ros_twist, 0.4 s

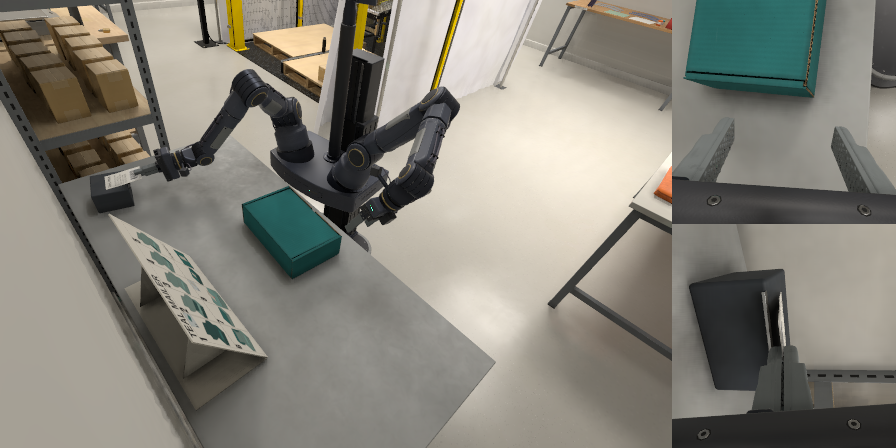R 643 -340 92, 90 -42 -15, 14 -6 99, 0. L 398 413 180, 20 -47 -86, -94 17 -31, 79. Base. Camera 1067 756 885, -61 -39 -69, -61 78 10

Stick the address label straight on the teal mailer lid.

right_twist: {linear: {x: -0.019, y: 0.009, z: 0.018}, angular: {x: 0.03, y: 0.05, z: 0.00}}
right_gripper: {position: 0.000}
left_twist: {linear: {x: 0.000, y: 0.000, z: 0.000}, angular: {x: 0.00, y: 0.00, z: 0.00}}
left_gripper: {position: 0.079}
cmd_vel: {linear: {x: 0.000, y: 0.000}, angular: {z: 0.000}}
